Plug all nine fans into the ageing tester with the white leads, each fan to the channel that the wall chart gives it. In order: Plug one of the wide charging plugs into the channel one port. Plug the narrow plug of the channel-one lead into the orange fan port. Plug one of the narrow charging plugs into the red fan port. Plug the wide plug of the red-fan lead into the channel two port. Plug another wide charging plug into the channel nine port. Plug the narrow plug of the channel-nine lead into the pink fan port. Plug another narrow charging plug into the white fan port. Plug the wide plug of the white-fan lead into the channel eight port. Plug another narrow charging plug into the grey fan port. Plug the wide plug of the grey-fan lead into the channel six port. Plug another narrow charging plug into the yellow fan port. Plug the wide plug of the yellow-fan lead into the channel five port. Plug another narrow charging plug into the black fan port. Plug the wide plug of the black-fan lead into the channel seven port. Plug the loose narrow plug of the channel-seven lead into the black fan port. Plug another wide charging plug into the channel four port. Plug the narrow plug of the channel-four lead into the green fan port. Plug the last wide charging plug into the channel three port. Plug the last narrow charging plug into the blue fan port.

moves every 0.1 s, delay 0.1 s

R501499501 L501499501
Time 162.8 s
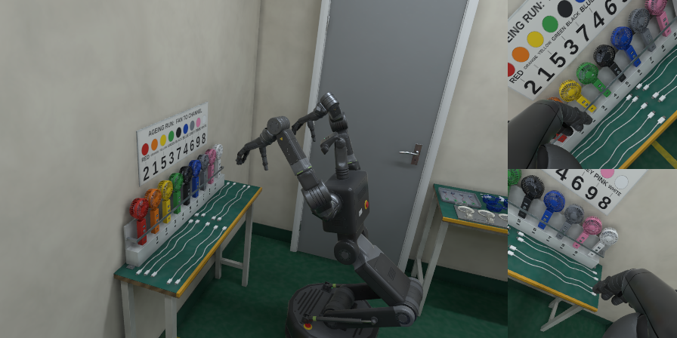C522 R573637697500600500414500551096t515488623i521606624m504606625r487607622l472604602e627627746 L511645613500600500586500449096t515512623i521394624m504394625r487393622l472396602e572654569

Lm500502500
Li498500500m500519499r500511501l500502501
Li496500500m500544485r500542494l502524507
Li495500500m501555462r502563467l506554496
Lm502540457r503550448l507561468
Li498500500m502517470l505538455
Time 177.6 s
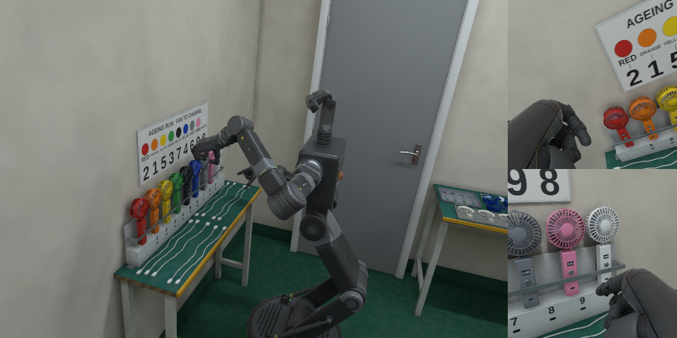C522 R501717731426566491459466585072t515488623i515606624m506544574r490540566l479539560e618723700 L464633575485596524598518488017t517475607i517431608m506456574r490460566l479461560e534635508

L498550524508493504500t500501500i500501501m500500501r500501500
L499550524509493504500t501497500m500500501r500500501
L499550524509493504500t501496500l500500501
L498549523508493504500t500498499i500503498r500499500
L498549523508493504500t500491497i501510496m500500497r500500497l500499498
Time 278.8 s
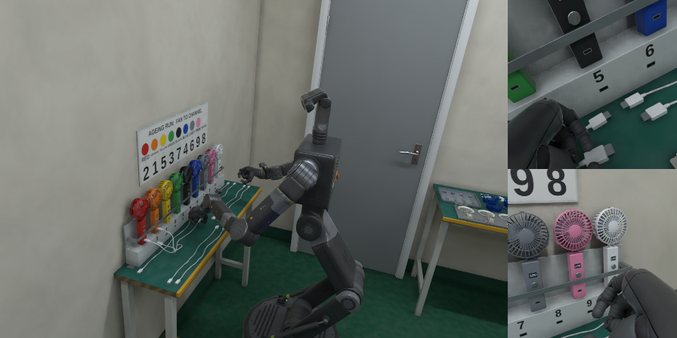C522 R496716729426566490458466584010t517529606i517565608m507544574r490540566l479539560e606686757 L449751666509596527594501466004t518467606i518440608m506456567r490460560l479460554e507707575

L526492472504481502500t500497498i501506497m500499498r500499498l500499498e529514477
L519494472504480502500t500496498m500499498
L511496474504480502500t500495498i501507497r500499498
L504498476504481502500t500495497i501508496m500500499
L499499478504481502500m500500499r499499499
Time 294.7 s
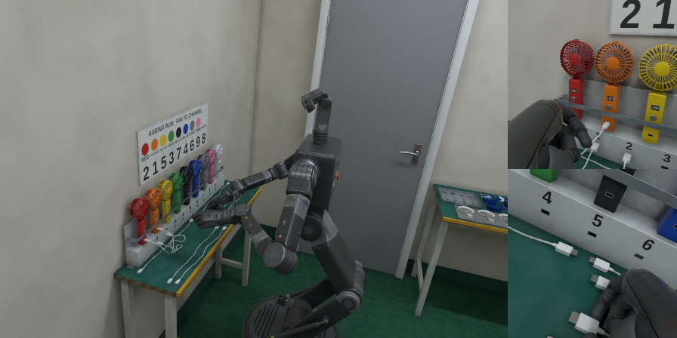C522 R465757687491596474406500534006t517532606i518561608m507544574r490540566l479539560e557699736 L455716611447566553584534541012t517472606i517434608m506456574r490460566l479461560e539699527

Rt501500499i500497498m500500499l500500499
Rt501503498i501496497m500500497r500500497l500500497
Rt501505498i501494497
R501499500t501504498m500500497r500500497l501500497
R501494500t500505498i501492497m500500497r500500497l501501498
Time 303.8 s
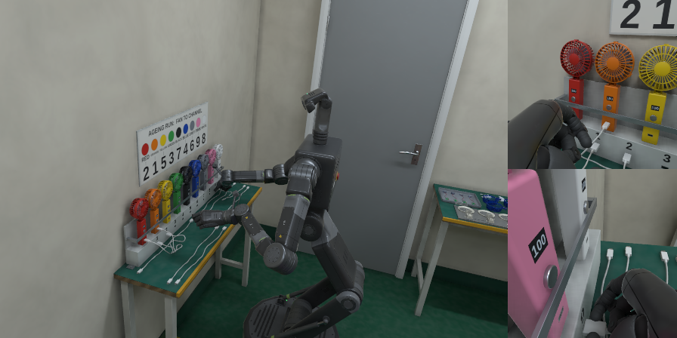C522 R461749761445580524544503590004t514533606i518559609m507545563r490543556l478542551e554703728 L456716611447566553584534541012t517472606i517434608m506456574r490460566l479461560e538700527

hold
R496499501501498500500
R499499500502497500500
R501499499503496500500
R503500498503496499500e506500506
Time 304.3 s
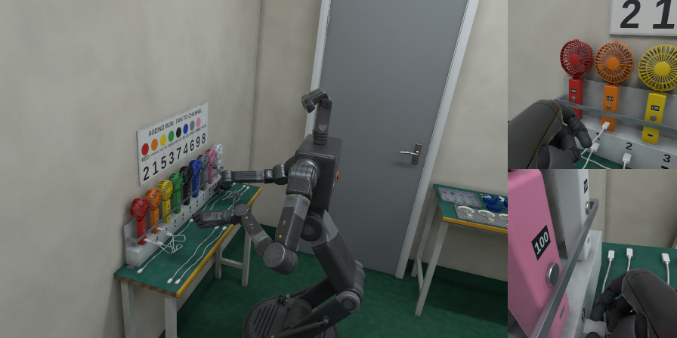C522 R461749761445580524543502590004t515533606i518559609m507545563r490543556l478542551e555703728 L456716611447566553584534541012t517472606i517434608m506456574r490460566l479461560e538700527

R502500499
R500499500
hold
hold
hold
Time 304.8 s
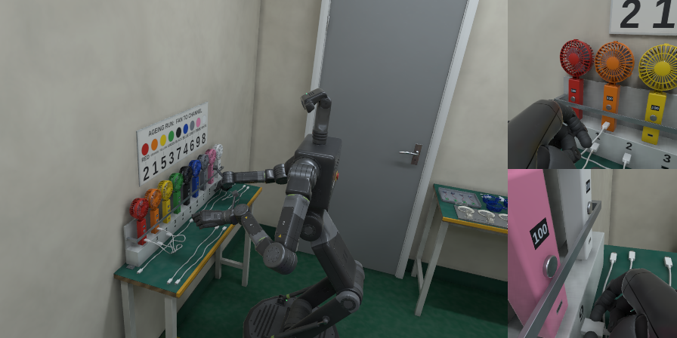C522 R462749761445580524539499592004t517533607i518559609m507545563r490543556l478542551e556703729 L455716611447566553584534541012t517472606i517434608m506456574r490460566l479461560e538700527

Rt502511495i502489494 Lt500499500i500501500
Rt500500499i500499500 Lt500495499i501505498m500500498r500500498l500500499
Rt500499500i500501500 Lt500499500i500501500m499500500r500499500l501500500
Rt500498500i500502500 Lt501494498i501505498m500500499r500500499l500500499
Rt501497501i500502500 Lt500501501i500499501m500500501r500500501l500500501
Rt501496501i500502500 Lt500499500i500503500r500501500l500500499
Rt500496500i499506499m500499504r500498503l501498502 Lt500503501i500498501r500500501l500500501
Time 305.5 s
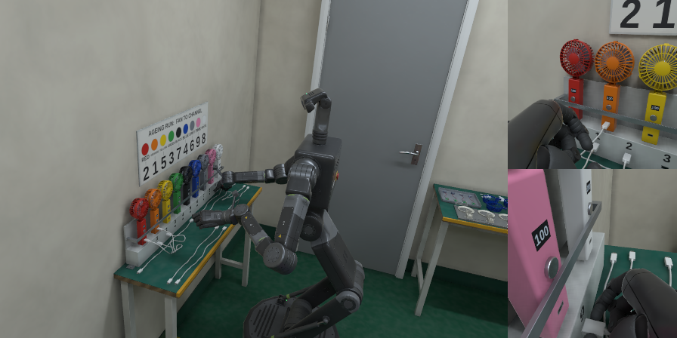C522 R462749761445580525539499592007t517531607i518561609m507545563r490543556l478542551e556703729 L455716611447566553585534541006t518468605i518438607m506457573r490460565l478461559e539700527

Rt500498499i499505499m500498507r500497504l501497503
Rt500500499i500503499m500498507r500498507l500498506
Rm500500506
R504498499500499500500m500501504r500500504l500499503
R509495497499498500500m500501503l500500502
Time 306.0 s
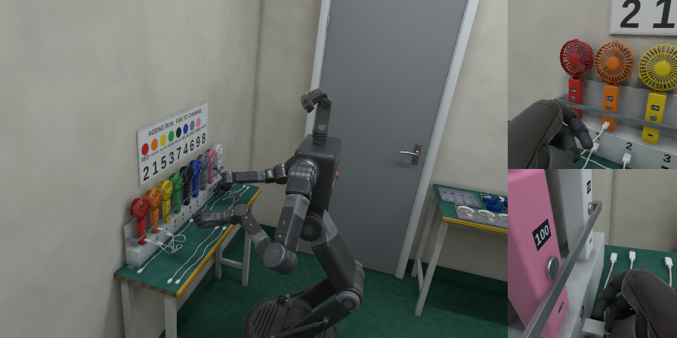C522 R462749761445580525539499592012t517528606i518567608m507543571r490540563l478539556e556703729 L455716611447566553585534541009t518471606i518436608m506457574r490460566l478461560e539700527

R517492495499496500500r500500502 L501499503499501500500
R524489493499495500500l501500502 L501500507498503499500
R527488493500491499500 L501503514496506497500
R526487493500487498500m500500501 L500505522493510494500
R525487493499484498500e536492526 L500507528490513493500
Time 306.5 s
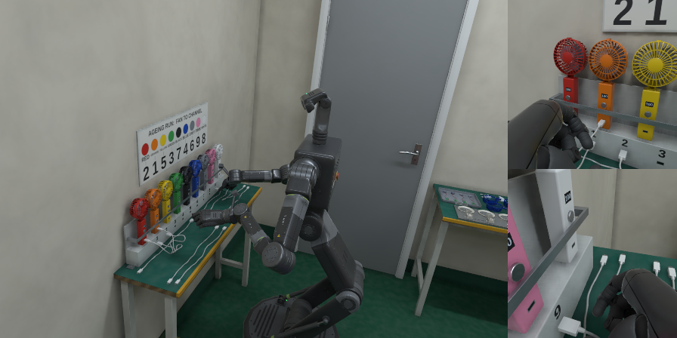C522 R470745758444580519532500595012t517528606i518566608m507544574r490540566l479539559e567705735 L455717614451569553587534537009t518471606i518436608m506457574r490460566l478461560e536700527

R525486492499482497500 L500507532489515492500
R525485490499481497500 L501508533489515491500
R524483487500480497500 L501508533489515491500
R522481485502481500500 L501508533489515492500
R519480482506483504500 L501508533490515492500e468496523
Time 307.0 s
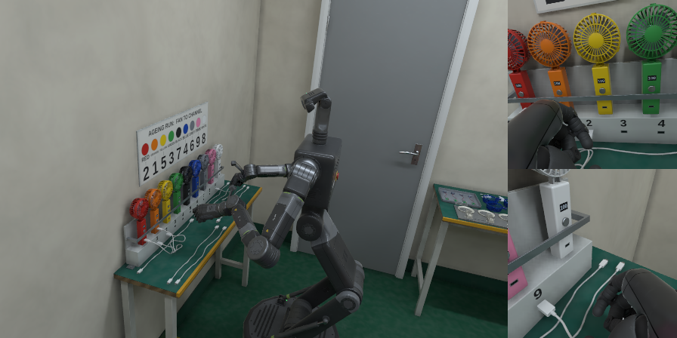C522 R483737752444583501501499600012t517528606i518566608m507544574r490540566l479539560e585699747 L457722629474583548596525509009t518471606i518436608m506457574r490460566l478461560e522699535

R516480479508485508500 L501508533490515491500
R514478476509486510500 L500508533489515491500
R513477474509486510500 L500508533489515492500
R512477473509485510500e520487508 L501508531490515492500
R512477474509486510500e518486508 L501506526492512493500
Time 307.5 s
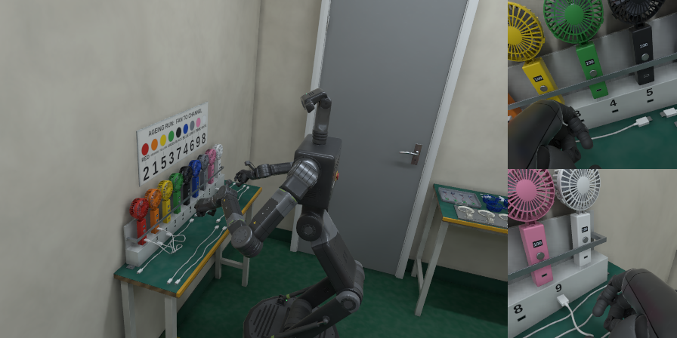C522 R491727741435576496476484596012t517528606i518566608m507544574r490540566l479539560e599694753 L458727646498594535598510480009t518471606i518436608m506457574r490460566l478461560e507698549

R511478476509486510500 L501504518494509495500
R510482479507488508500 L501502510497505498500
R507486484505492505500 L500500503499502499500
R504491490503495503500
hold
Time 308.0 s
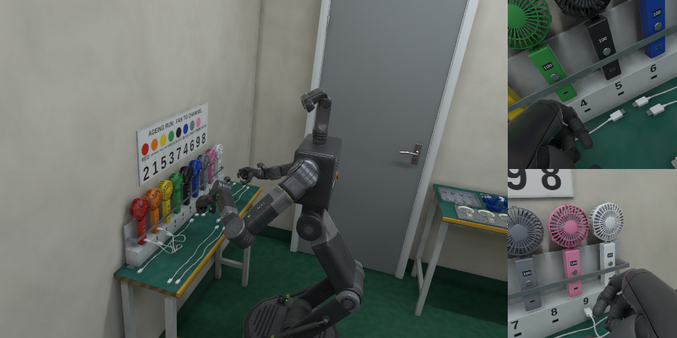C522 R495717730427567491460467585012t517528606i518566608m507544574r490540566l479539560e606688756 L459729654509596526594500466009t518471606i518436608m506457574r490460566l478461560e501696558

hold
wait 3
R500499499 L500500499
L500500498
R499499499
hold
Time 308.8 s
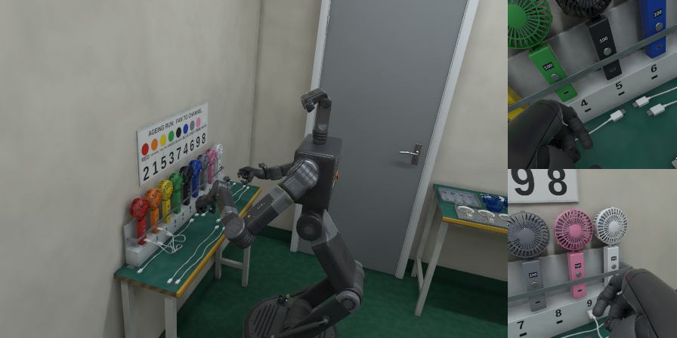C522 R496716729426567490458466584012t517528606i518566608m507544574r490540566l479539560e607688756 L458729654509596526594500466009t518471606i518436608m506457574r490460566l478461560e501696558

R500499499
hold
hold
R500499499e506511491
Re513523481
Re516530473
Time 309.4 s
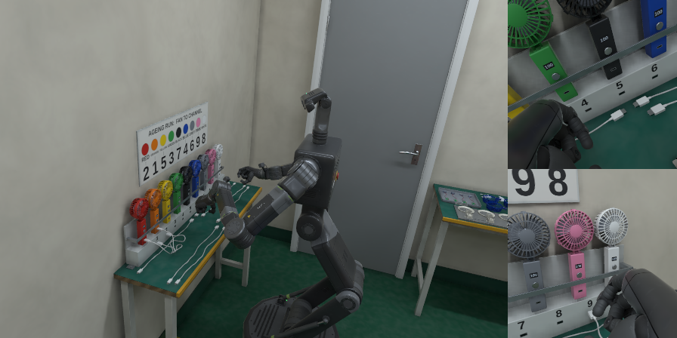C522 R495716729426567490458466584012t517528606i518566608m507544574r490540566l479539560e607689755 L458729654509596526594500466009t518471606i518436608m506457574r490460566l478461560e501696558

R500499499e516530469
Re515530465
Re513530462
Re511530459
Re508529457
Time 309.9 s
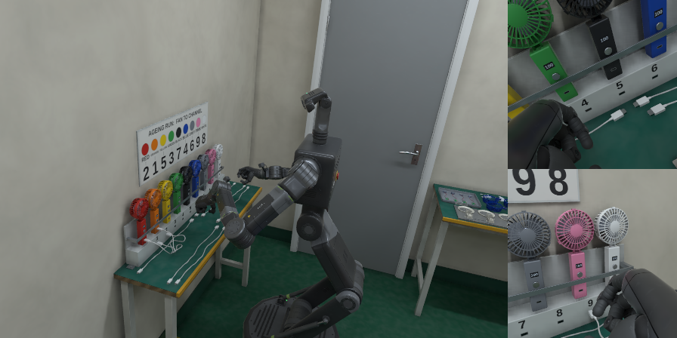C522 R495716729426567490458466584012t517528606i518566608m507544574r490540566l479539560e615704739 L458729654509596526594500466009t518471606i518436608m506457574r490460566l478461560e501696558

Re505527454
Re502524453
Re500522451
Re496519451
Re494516451
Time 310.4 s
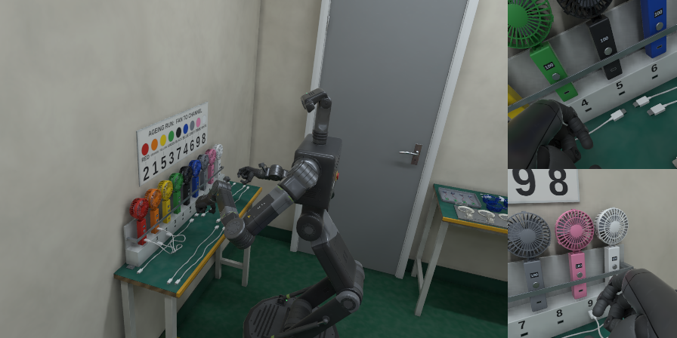C522 R496716729426567491458466584012t517528606i518566608m507544574r490540566l479539560e617717717 L458729654509596526594500466009t518471606i518436608m506457574r490460566l478461560e501696558

Re492512456
L500500500
hold
hold
hold
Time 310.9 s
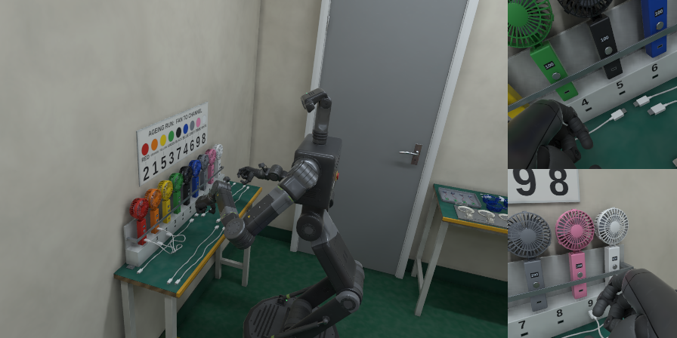C522 R496716729426567491458466584012t517528606i518566608m507544574r490540566l479539560e614722701 L458729653509596526594500466009t518471606i518436608m506457574r490460566l478461560e501696558

hold
B500499500
B500496500
B500491500
B500484500
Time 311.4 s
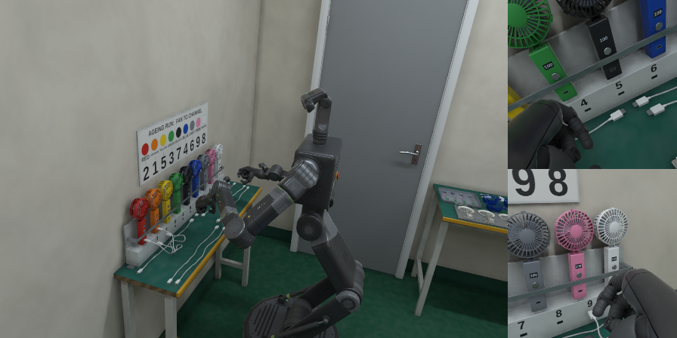C522 R496716729426567491459465584012t517528606i518566608m507544574r490540566l479539560e614722702 L459729654510596526594500466009t518471606i518436608m506457574r490460566l478461560e501696558

B500477500
B500471500
B499464500
B499458500
B500454500
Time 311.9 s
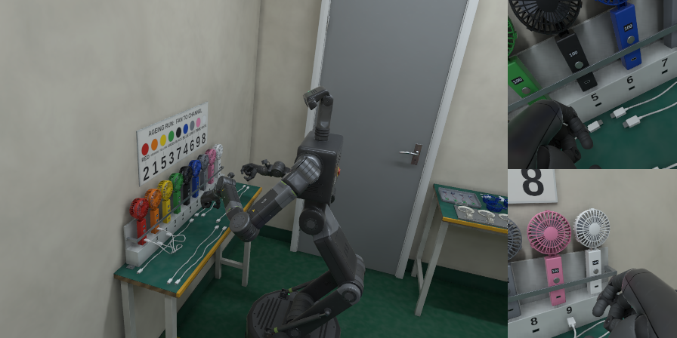C522 R501716744426567491459466584012t517528606i518566608m507544574r490540566l479539560e619722715 L464729669510596526594500466009t518471606i518436608m506457574r490460566l478461560e506696571

B500449499
B499445499
B499440500
B500437500
B500435500
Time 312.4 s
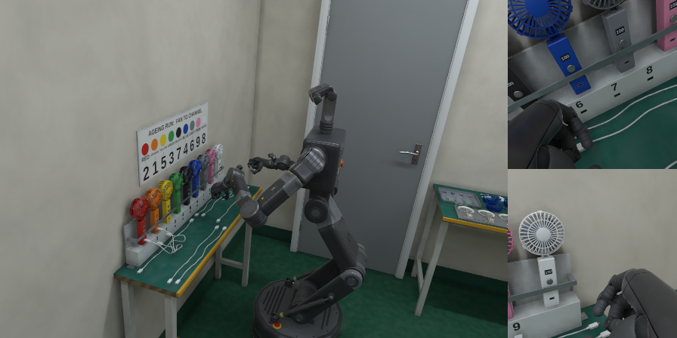C522 R511716772426567491459466584012t517528606i518566608m507544574r490540566l479539560e628722741 L474729697510596526594500466009t518471606i518436608m506457574r490460566l478461560e515696598

B499434500
B499433500
R500499499 B500433499
B500433499
B499435500
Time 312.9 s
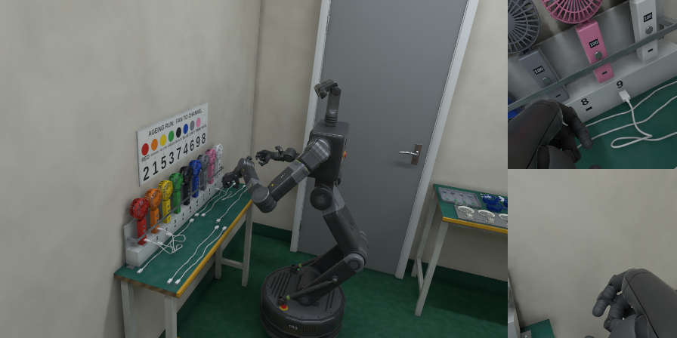C522 R523716807426567491459466584012t517528606i518566608m507544574r490540566l479539560e640722776 L486729732509596526594500466009t518471606i518436608m506457574r490460566l478461560e527696633

B499437500
B500440500
B500443500
B499448500
B499453499
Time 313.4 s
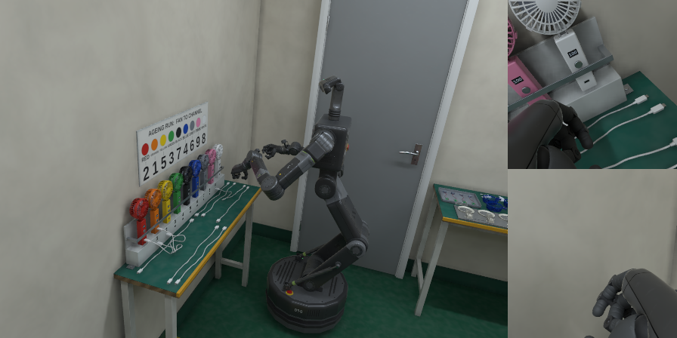C522 R534716839426567491459466584012t517528606i518566608m507544574r490540566l479539560e652722808 L497729764509596526594500466009t518471606i518436608m506457574r490460566l478461560e538696665

B500457499
B500463500
B500468500
B500475500
B500482500
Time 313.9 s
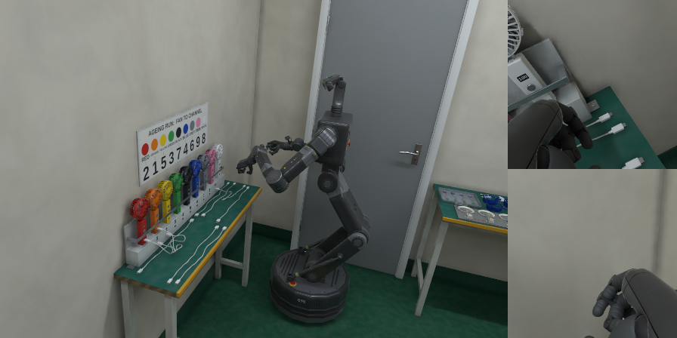C522 R541716859426567491459466585012t517528606i518566608m507544574r490540566l479539560e659722829 L504729784509596526594500466009t518471606i518436608m506457574r490460566l478461560e545696686

B500489500
hold
hold
hold
hold
